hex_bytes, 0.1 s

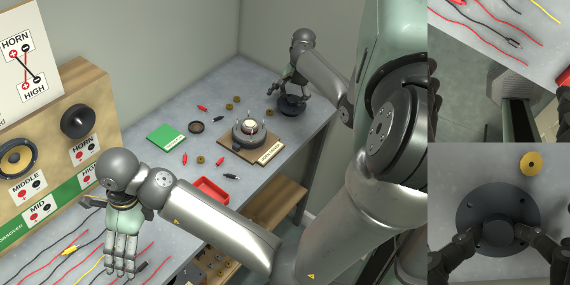R 284 947 1122, 0 100 1, -76 -1 66, 31, tips 0 -26 145, 23 80 144, 0 23 146, -23 80 144. L -159 800 478, 0 100 0, 25 0 97, 126, tips 0 76 145, 23 -74 147, 0 -74 147, -23 -74 147. Base. Camera 1001, 1 72 69, 100 -1 0

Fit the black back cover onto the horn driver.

80780C781800800800E02800800800800800800800800800800800800800800800800800800000800800800800800800800800800800800800800800800
